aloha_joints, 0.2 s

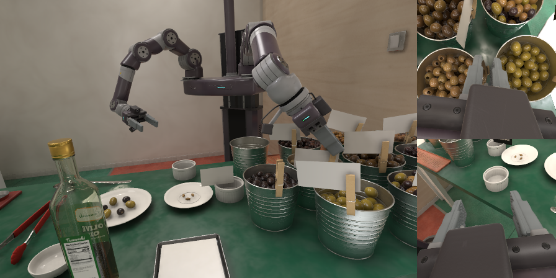R joints 17 51 48 57 -112 -78 24, 466 -100 168, 2 94 -34, 100 -3 -1, 68. L joints 31 80 -2 40 135 -66 -82, 491 609 189, -29 57 -77, 93 34 -9, 15. Torso joints 765. Camera 1052 690 376, -75 -60 -29, -61 79 -7
[0.534, 1.397, -0.026, 0.707, 2.364, -1.144, -1.423, 0.16, 0.296, 0.895, 0.833, 0.993, -1.957, -1.361, 0.424, 0.72, 0.765]

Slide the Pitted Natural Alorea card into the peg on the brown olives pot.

[0.517, 1.407, -0.024, 0.701, 2.316, -1.166, -1.398, 0.13, 0.296, 0.895, 0.834, 0.993, -1.957, -1.361, 0.424, 0.72, 0.765]
